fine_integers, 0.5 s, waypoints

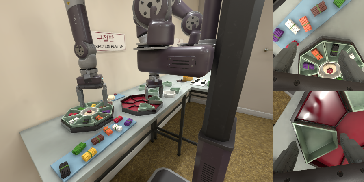R 250 -124 51, 0 1 -100, 62 78 1, 91. L 301 294 150, 0 0 -100, 72 70 0, 91. Base. Camera -167 553 372, 61 -72 -33, -77 -63 -4
24983,-12391,5068,10339,29657,90,9068,30126,29394,14958,-12187,-28929,-24,9069,0,0,0

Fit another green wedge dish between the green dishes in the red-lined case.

24386,-20093,7752,13029,28536,46,9068,30108,29417,14958,-12185,-28924,-49,9069,-3,19,2
